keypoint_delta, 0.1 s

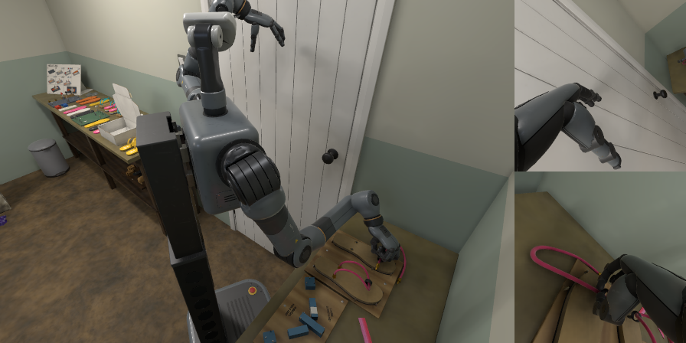R 423 815 581, -11 98 -19, 65 -7 -76, 0, tips 18 35 108, 25 54 109, 6 44 65, -13 42 58. L 32 189 1116, 18 95 27, -98 19 2, 96, tips 17 13 122, 29 -106 123, 6 -107 125, -18 -107 121. Base. Camera 848, -2 58 81, 100 3 0

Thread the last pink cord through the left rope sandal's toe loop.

R500500500495501506505499494t500493501i501511499m500499509r500498508 L500500500
